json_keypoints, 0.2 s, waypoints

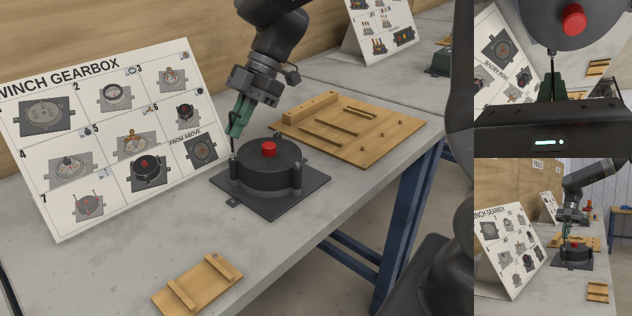R 520 35 127, 11 57 -82, -98 18 -1, 5. Camera 85 465 464, 59 -59 -55, -73 -68 -6
{"arm": {"points": [506.7, -33.2, 224.8, 532.0, 32.4, 126.8, 507.9, 36.9, 126.6]}}

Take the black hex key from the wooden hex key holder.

{"arm": {"points": [506.9, -34.1, 220.1, 530.0, 32.0, 122.2, 510.3, 35.6, 122.0]}}
